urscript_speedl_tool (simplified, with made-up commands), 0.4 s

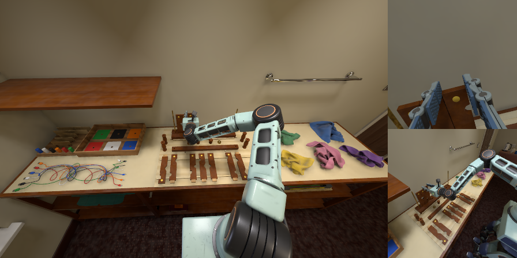R -25 560 719, -4 22 97, 100 1 4, 40. Base. Camera 814, 0 70 71, 100 0 0

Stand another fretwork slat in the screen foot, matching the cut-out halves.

speedl(in_tool([-0.006, 0.000, 0.001, 0.00, 0.00, 0.00]), a=5)
rq_move(197)
set_base([0.000, 0.000, 0.000])
